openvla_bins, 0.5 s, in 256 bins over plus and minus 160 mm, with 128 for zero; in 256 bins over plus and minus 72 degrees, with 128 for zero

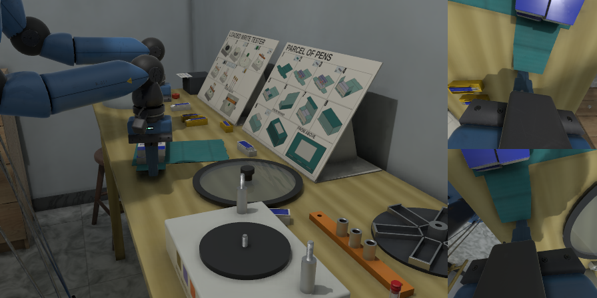R -163 47 950, 1 94 35, 99 -5 12, 0. L -206 -79 1280, 1 93 37, -99 6 -11, 0. Base. Camera 413, -1 -93 -36

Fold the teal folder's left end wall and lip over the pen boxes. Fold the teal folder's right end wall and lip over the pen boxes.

125 97 134 128 128 128 0 130 108 103 128 128 128 0 128 128 128
